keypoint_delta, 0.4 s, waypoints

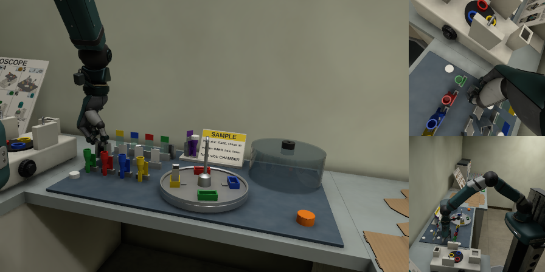R -253 246 747, 55 80 -25, -72 60 34, 0, tips 19 45 117, 20 42 63, 4 46 115. Base. Camera 313, 2 26 97, 100 -7 0

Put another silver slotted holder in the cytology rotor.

R530413501489500480492500484t498500500i500500500m500500500
